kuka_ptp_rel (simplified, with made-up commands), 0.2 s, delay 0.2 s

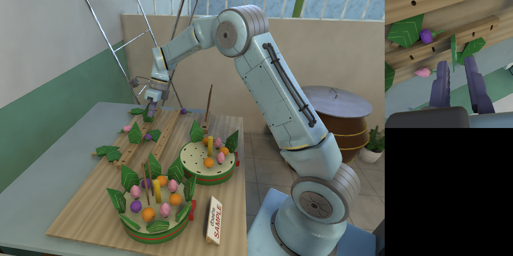R joints 10 38 -2 83 6 78 105, 631 -37 146, 3 40 -91, -48 81 34, 18. Torso joints 441. Base. Camera 121 448 547, 47 -68 -56, -82 -57 1

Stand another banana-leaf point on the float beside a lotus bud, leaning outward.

PTP_REL {A1 -1.07, A2 2.20, A3 0.08, A4 -0.23, A5 1.96, A6 -2.28, A7 1.22}
